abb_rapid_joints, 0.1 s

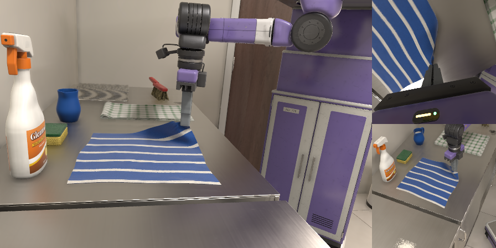R joints 78 88 -89 116 -91 96 -79, 703 -199 970, -5 -3 -100, -89 -45 6, 2. Torso joints 413. Camera 1330 208 1182, -81 -52 -28, -56 83 8
MoveAbsJ [78.4,87.9,-88.6,116.1,-91.2,95.5,-79.1], vmax, fine, tool0;
g_MoveTo 2.3;
Set_torso [413.0];

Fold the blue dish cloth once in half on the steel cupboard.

MoveAbsJ [71.6,89.9,-88.4,107.4,-90.8,96.4,-86.3], vmax, fine, tool0;
g_MoveTo 3.1;
